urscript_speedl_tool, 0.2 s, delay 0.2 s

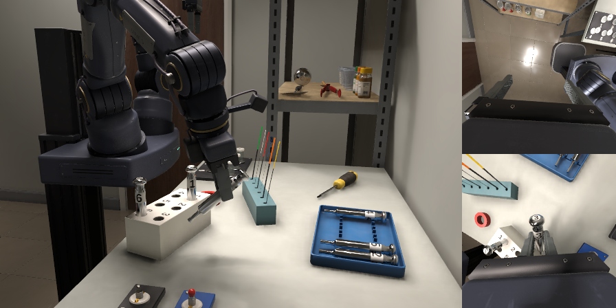R -12 232 652, 18 94 28, 33 21 -92, 18. L -149 -95 1664, 0 100 0, -13 0 -99, 110. Base. Camera 362, 0 25 97, 100 0 0

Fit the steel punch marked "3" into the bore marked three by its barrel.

speedl(in_tool([-0.067, -0.058, -0.075, 0.15, 0.55, -0.43]), a=5) # right
rq_move(254) # right
speedl(in_tool([0.000, 0.000, 0.000, 0.00, 0.00, 0.00]), a=5) # left
rq_move(0) # left
set_base([0.000, 0.000, 0.00])
